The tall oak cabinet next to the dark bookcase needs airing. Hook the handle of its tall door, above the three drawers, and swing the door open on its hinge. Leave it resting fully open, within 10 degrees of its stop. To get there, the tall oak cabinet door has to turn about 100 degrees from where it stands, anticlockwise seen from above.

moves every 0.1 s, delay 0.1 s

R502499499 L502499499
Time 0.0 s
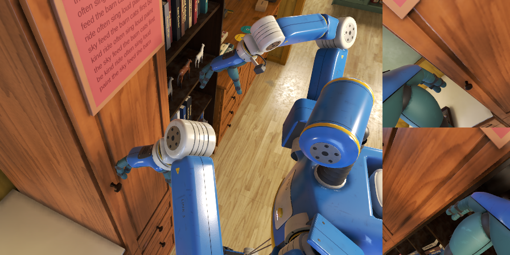C548 R526652432500600500404500527096t515488623i521606624m504606625e619625469 L478650349500600500596499473096t515512623i521394624m504394625e516639268

B499497494
B496490479
L502498501 B492481461
R505499507 B489474448
L508496512 B488472444
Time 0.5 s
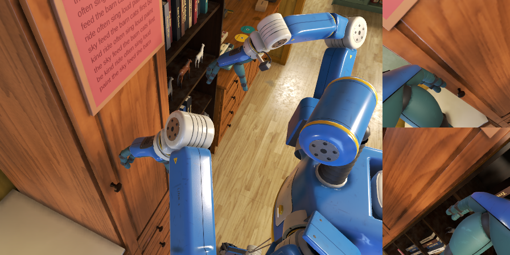C548 R537651442501600501407501536096t515488623i521606624m504606625e634626473 L481650363501600501593499464096t515512623i521394624m504394625e512638283

B490476452
B493485468
hold
hold
hold
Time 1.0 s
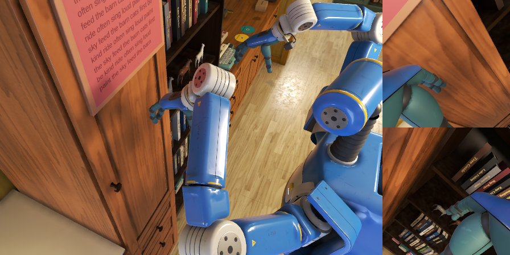C548 R554652460499600499411500545096t515488623i521606624m504606625e650625475 L491649387500600499589500455096t515512623i521394624m504394625e511639298

hold
hold
hold
hold
hold
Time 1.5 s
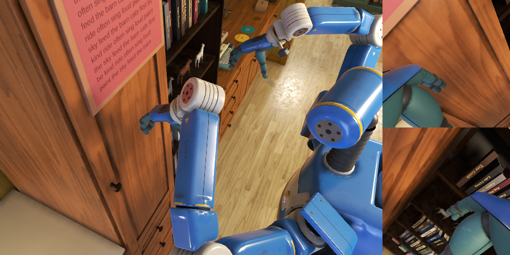C548 R551651456500600500411500545096t515488623i521606624m504606625e650626475 L488650383501600500589499455096t515512623i521394624m504394625e510639298

hold
hold
hold
B500500500
R500500496 L500501496
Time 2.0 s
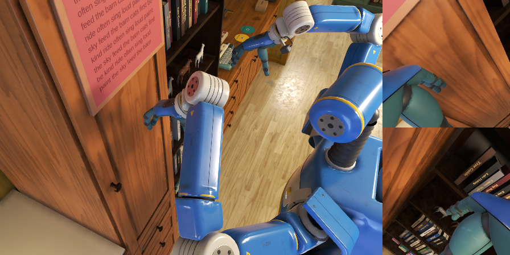C548 R552652457500600500411500545096t515488623i521606624m504606625e650625475 L489650384501600500589499455096t515512623i521394624m504394625e510639298

R502505499e500506500 L502505499e500506501
R503512502e500513500 L503511502e500513501
R502518502e499520500 L502517502e500520501
R501522501e499523500 L501522501e499523501
R501527499e500525501 L501527499e499526499
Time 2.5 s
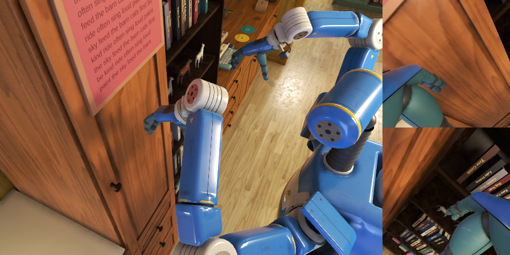C548 R552658458500600500411500545096t515488623i521606624m504606625e650632476 L489656385500600500589499455096t515512623i521394624m504394625e510645298

R501528498e500525501 L501528498e499526498
R501526498e500524501 L501525498e500525499
R501523499e500524500 L501523499e500524500
R502522500e500524500 L502522500e500524501
R502523500e500524500 L502523500e499525501
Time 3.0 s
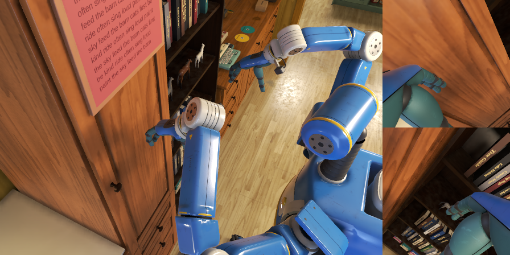C548 R552671457500600500411500545096t515488623i521606624m504606625e650644476 L489669384501600500589499455096t515512623i521394624m504394625e510657298

R501522500e499523500 L501522500e499524501
R501520499e499522499 L501521499e500523501
R501521499e499523499 L501521499e500523500
R501523499e500524500 L501522499e500524500
R501523499e499524500 L501523499e500524500
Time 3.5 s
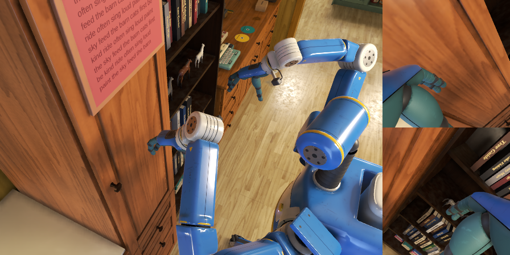C548 R552682457500600500411500545096t515488623i521606624m504606625e650655476 L489680384501600500589499455096t515512623i521394624m504394625e510668298

R501523499e499524500 L501523499e500525500
R501523499e500524500 L501524499e499525500
R501523499e500523500 L501522499e499524501
R501522499e500523500 L501522499e500523501
R501522499e500524500 L502522499e500523501
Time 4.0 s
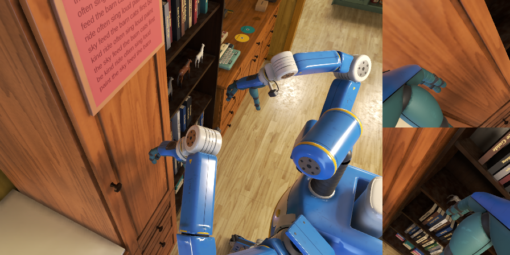C548 R552694457500600500411500545096t515488623i521606624m504606625e650666476 L489692384501600500589499455096t515512623i521394624m504394625e510680298

R502522500e500524500 L502522500e500524501
R502521500e500523499 L501521500e500524501
R501518500e499522498 L501518500e500522502
R501513499e499518498 L501513499e500518502
R501507499e499511499 L501507499e500511502
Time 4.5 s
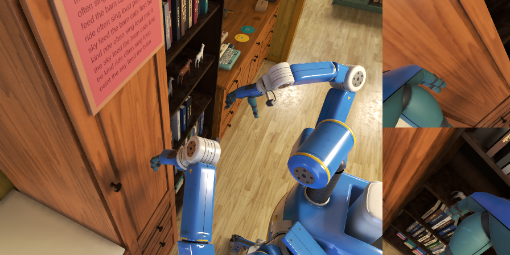C548 R552703458500600500411500545096t515488623i521606624m504606625e650677476 L489701384501600500589499455096t515512623i521394624m504394625e510690298

L501501499
hold
hold
hold
hold
R501498500500499502500t500506501i500494501m500493500 L500499497
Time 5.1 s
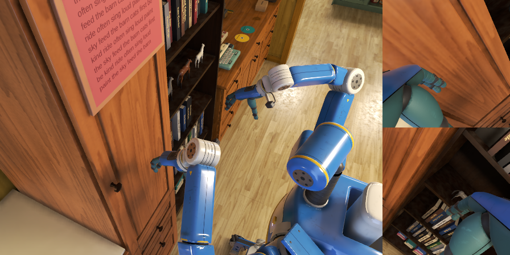C548 R552704457500600500411500545096t515488623i521606624m504606625e650678475 L489702384501600500589499455096t515512623i521394624m504394625e510691299

R502498502499498504500t500512501i500488501m500488500 L500498495
R503496505499496508500i500486501m500488500 L499496492
R504495508498495512500t500513500i500488500m500488500 L498494489
R504494511497493517500t500504500i500498500m500498500 L496492485
R505494514495491521500t500518500i500490500m500494499 L495491482
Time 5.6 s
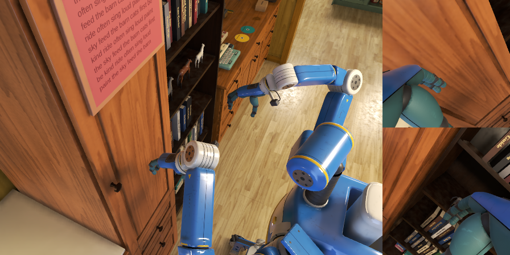C548 R552702460485599497409488539072t515503624i521589626m504591625e654688483 L488700380500600500589500455096t515512623i521394624m504394625e512692296

R504494516495489523500t500504500i500499500m500499500 L494489478
R504494516495487524500t501518499i500489500m500493500 L494488476
R502494515495487524500t500496500i500501500m500497501 L492487473
R499495513495486523500 L491486470
R495496511495485522500 L490485468
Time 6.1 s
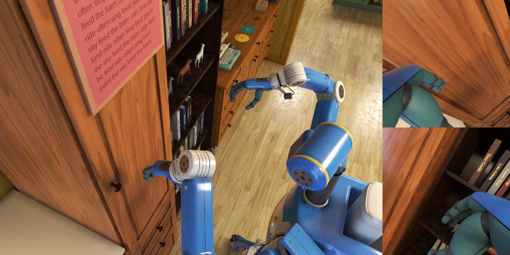C548 R552700467451586482413456523059t515511625i521584626m504586626e654721500 L484695369500600500589499455096t515512623i521394624m504394625e515693289

R490497507497484521500 L490484466
R481497500499483520500 L490484466
R471497491502482519500 L489484464
R461496479506482516500 L489484463
R456495469509484512500 L489484463
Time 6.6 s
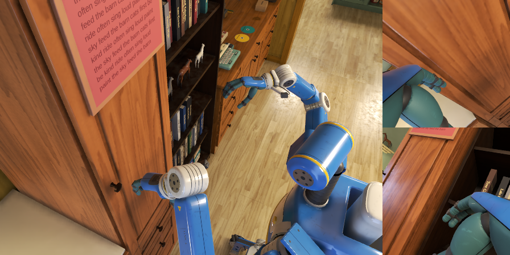C548 R541698466435567466428430500064t515508625i521586626m504586626e647737504 L479688354501600500589499455096t515512623i521394624m504394625e519694283

R456493462511488509500 L489484465
R461492461512492507500e460471506 L490485466e508498493
R464491458513494506500e447483507 L491485467
R464490454514495505500e432489505 L491485467
R464490450515496505500e432482499 L490485469
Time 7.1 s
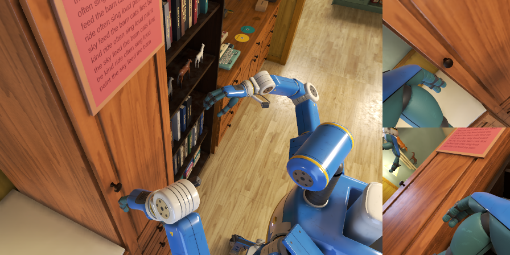C548 R521695447432566469438425475064t515508625i521586626m504586626e626726507 L474681338501600500589500455096t515512623i521394624m504394625e522694279

R465490448516497504500e432478493 L490486469
R467490447516498505500e435476487 L492486470
R469490446516499505500e435478482 L493486472
R471491446517500506500e437478476 L494488475
R472492446517501506500 L495490479
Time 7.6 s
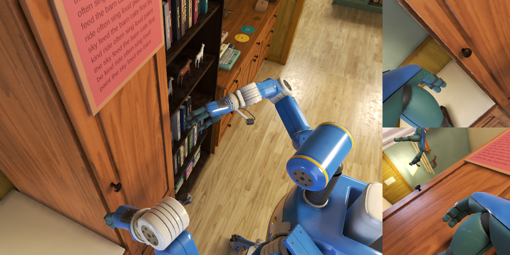C548 R504691423428568484445431453064t515508625i521586626m504586626e595715501 L469675324501600500589500455096t515512623i521394624m504394625e523693279

R472493445518501507500 L495491483
R473494444518501507500 L497491486
R474494444519501508500 L498493489
R474495445519502508500 L500495493
R474497445520503509500 L501497497
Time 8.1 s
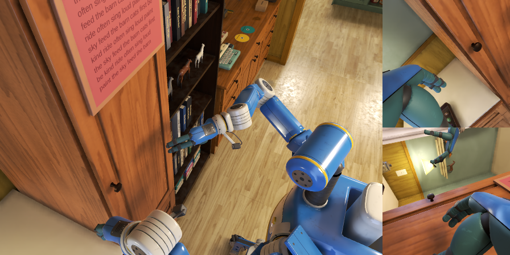C548 R490689397421561505451442434064t515508625i521586626m504586626e571703482 L467672317501600500589500455096t515512623i521394624m504394625e523692280

R474498446520503510500
R473499446521503511500e474471443
R471500446521504512500e485461439
R470501448522505513500e495455433
R470501451522505513500e501457429 L503498500
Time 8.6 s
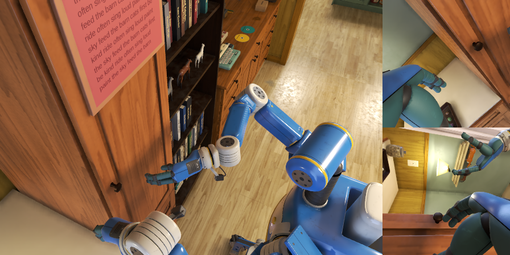C548 R475689372413541529455460420064t515508625i521586626m504586626e561686454 L466672317501600500589499455096t515512623i521394624m504394625e523692280

R473501459519505512500e503468433
R477500468516504510500e503479442
R483500479511503507500e503489456
R489499488507502505500e502494470
R495499496503501503500e501497483
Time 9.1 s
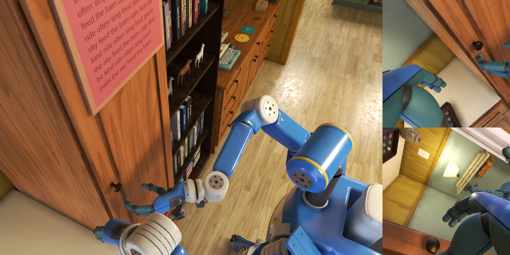C548 R464689357411519542454474415064t515508625i521586626m504586626e562676430 L466672317501600500589500455096t515512623i521394624m504394625e523692280

Re500499492
R502498501500500500500 L502498501
hold
hold
hold
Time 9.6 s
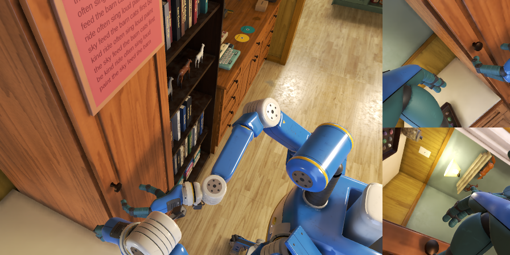C548 R464689357411518543454475415064t515508625i521586626m504586626e563675428 L466672317501600500589500455096t515512623i521394624m504394625e523692280

hold
R502498501 L503497501
R503497501 L504497501
hold
hold
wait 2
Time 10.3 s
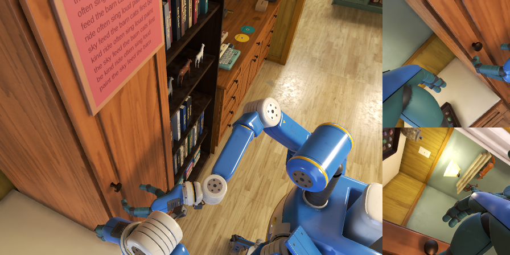C548 R464688357411518542454475415064t515508625i521586626m504586626e563675428 L467672317500600500589500455096t515512623i521394624m504394625e523692280

R500499502t500504500i500496500m500495500
R498499503
R494498506t500504500m500495500
R490498507t500504500i500496500m500494500e499501496
R486498509t500504500i500496500m500494500e501499494
R484498509t500504500i500495500m500494500e499501493
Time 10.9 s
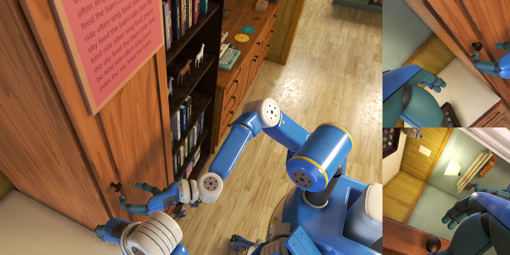C548 R460689360411518543454475415051t515513625i521580626m504578626e563675428 L467672317501600500589499455096t515512623i521394624m504394625e523692280

R483497510t500504500i500495500m500494500
R483498510t500504500i500494500m500494500
R484499510t500504500i500494500m500494500
R487499508t500504500i500494500m500494500
R491498506t500504500i500494500m500494500
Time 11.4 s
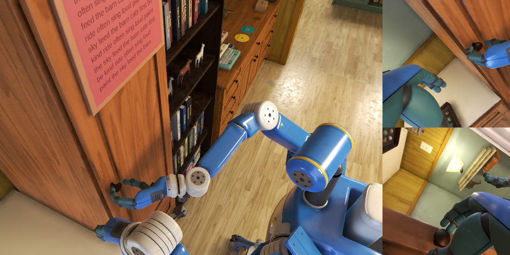C548 R451688364411518543454475415036t515519625i521571626m504568626e561678427 L467672317501600500589499455096t515512623i521394624m504394625e523692280

R495498504t500505500i500494500m500494500
Rt500505500i500494500m500494500
Rt500505500i500493500m500494500
Rt500505500i500493500m500494500
Rt500506500i500493500m500494500
